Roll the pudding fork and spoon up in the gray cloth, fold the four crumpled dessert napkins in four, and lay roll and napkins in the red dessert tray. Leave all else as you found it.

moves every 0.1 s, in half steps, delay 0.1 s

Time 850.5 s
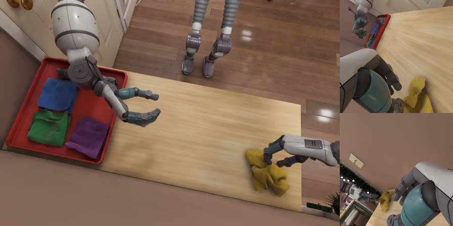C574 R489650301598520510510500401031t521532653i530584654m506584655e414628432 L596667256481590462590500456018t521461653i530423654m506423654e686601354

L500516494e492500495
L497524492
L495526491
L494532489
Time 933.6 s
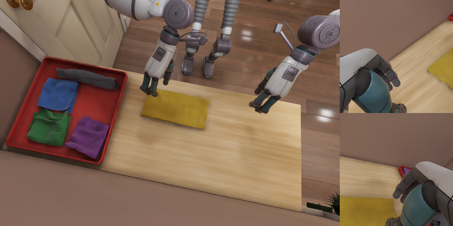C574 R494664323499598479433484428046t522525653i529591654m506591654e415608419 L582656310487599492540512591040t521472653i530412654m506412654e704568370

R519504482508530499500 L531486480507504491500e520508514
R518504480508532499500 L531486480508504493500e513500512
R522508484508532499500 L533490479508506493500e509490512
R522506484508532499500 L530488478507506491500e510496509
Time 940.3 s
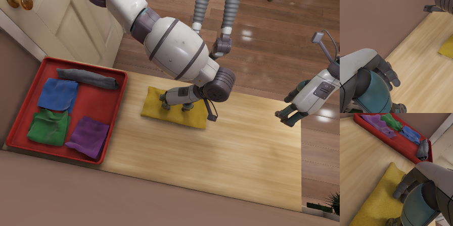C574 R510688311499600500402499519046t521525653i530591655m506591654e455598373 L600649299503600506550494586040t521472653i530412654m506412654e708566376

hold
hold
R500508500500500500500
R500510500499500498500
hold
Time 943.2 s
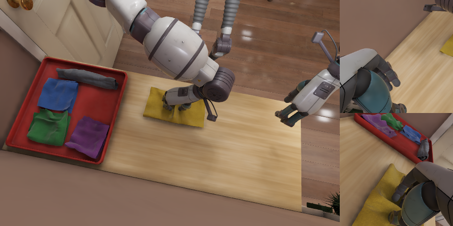C574 R510688311500600500402500518018t521540654i530583655m506574654e455598373 L600649299503600506550494586040t521472653i530412654m506412654e708566376

R498510501t500507499m500495500
Rt500506499m500495500
Rm500495500
Rt500501499m500499499
R500508500t501514495i500492498m500495497
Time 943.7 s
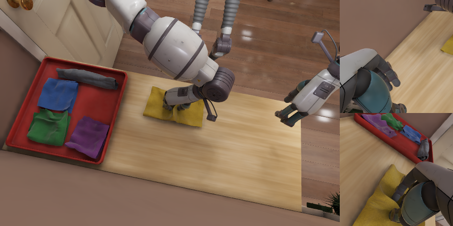C574 R510688311500600500402500518012t521544654i530583655m506570655e455598373 L600649299503600506550494586040t521472653i530412654m506412654e708566376

Rt503527489i500483495m501491495
R500508500t504535485i499478493m501487495
R500508500m501488495
Rt502526488
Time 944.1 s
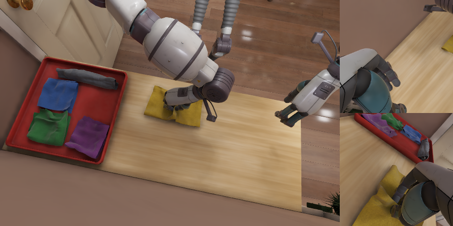C574 R510689311500600500402500519000t523554651i529575653m506568654e455598373 L600649299503600506550494586040t521472653i530412654m506412654e708566376

R501508502
hold
hold
Ri500484494
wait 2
R500496500
R500490500
R498482501t503526488e498482501
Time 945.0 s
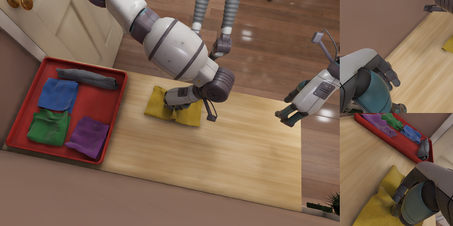C574 R510688311500600500402500518000t523554651i529576653m506568654e455598373 L600649299503600506550494586040t521472653i530412654m506412654e708566376

R498476501e500468500
R500468500e502454499
R500466500m500488495e502458499
R498466501e506454498
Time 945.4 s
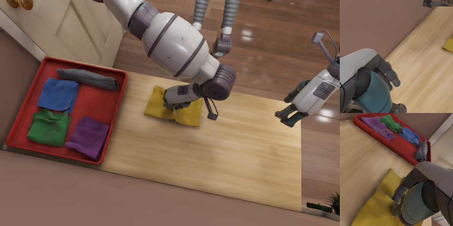C574 R510684311500600500402501518000t523554651i529576653m506568654e455592373 L600649299503600506550494586040t521472653i530412654m506412654e708566376

R497466499i500483494e509452497
R499464498t502526487e506454500
R500466500
R497462499
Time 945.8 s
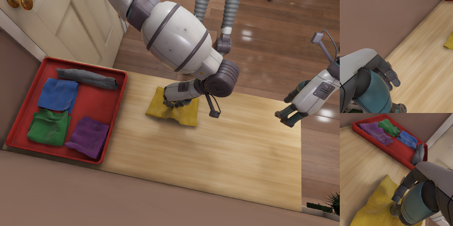C574 R510677311500600500402500519000t524554651i529576653m505567654e455583373 L600650299503600506550493586040t521472653i530412654m506412654e708566376

R497462499
R497460497e503460503
R496460495e511444502
R496460495e510450503 Le500500500
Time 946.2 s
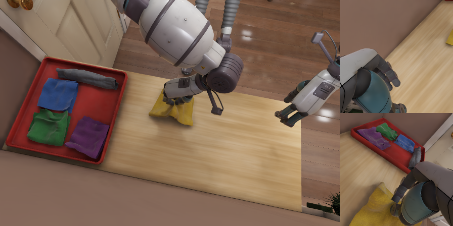C574 R509669311500600500402501519000t524554651i529576653m505567654e455578374 L600649299503600506550494586040t521472653i530412654m506412654e708566376

R496462495
R494466496
R493466494
R492470495
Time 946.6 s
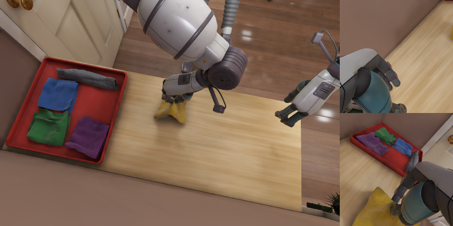C574 R508660310500600500402500518000t524554651i529576653m505567654e455570376 L600649299503600506550494586040t521472653i530412654m506412654e708566376

R487474494e503466508
R482474492e509452507
R479472489e505460509
R477474489e495478510
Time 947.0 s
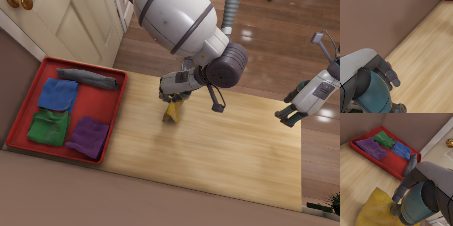C574 R506656309500600500402500519000t524554651i529576653m505567654e456564377 L600650299503600506550493586040t521472653i530412654m506412654e708566376

R476482492
R479482490500502500500
R485488493
R492492495
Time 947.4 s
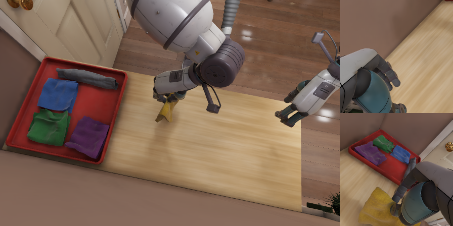C574 R501651307501600500402501519000t524554651i529576653m505567654e454561379 L600649299503600506550494586040t521472653i530412654m506412654e708566376

hold
hold
hold
hold
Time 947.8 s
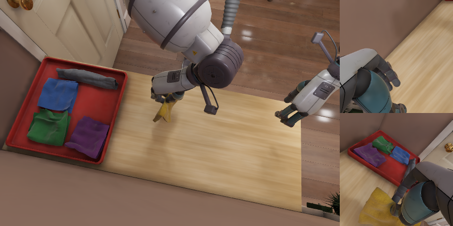C574 R500650306500600500402500519000t524554651i529576653m505567654e454561379 L600649299503600506550494586040t521472653i530412654m506412654e708566376

hold
hold
hold
hold
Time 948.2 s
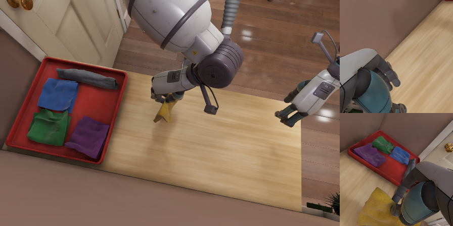C574 R500650306500600500402500519000t524554651i529576653m505567654e454561379 L600649299503600506550494586040t521472653i530412654m506412654e708566376

hold
hold
hold
hold
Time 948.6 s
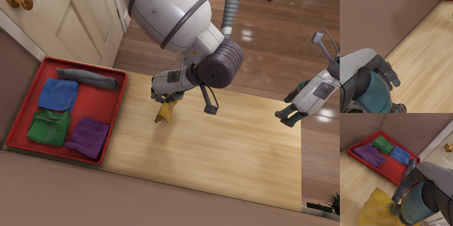C574 R500650306500600500402500519000t524554651i529576653m505567654e454561379 L600649299503600506550494586040t521472653i530412654m506412654e708566376

hold
hold
hold
hold
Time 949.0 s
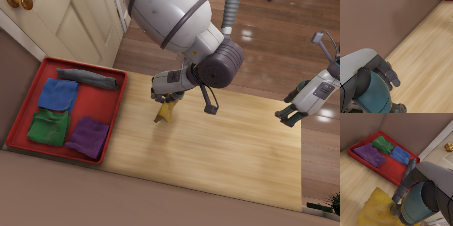C574 R500650306500600500402500519000t524554651i529576653m505567654e454561379 L600649299503600506550494586040t521472653i530412654m506412654e708566376

hold
hold
hold
hold
